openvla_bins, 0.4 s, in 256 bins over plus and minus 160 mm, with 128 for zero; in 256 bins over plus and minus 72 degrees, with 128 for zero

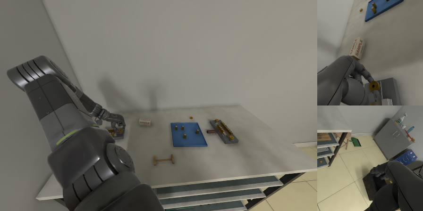R 486 338 -54, 3 84 55, 82 -33 46, 96, tips 15 -12 123, 21 106 124, 4 106 125, -13 107 122, -28 104 102. L -262 164 725, 1 83 55, -89 26 -36, 9, tips 17 -29 124, 16 -62 125, 6 -44 68, -9 -40 60, -21 -40 54. Base. Head 56 32. Camera 576, -2 -84 -54

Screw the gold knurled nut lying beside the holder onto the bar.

128 128 128 128 128 128 255 128 128 128 128 128 128 128 128 128 128 128 128 128 128 128 128 129 128 129 198 173 0 128 128 129 128 128 128 128 128 126 128 128 128 128 128 127 128 128 128 128 128
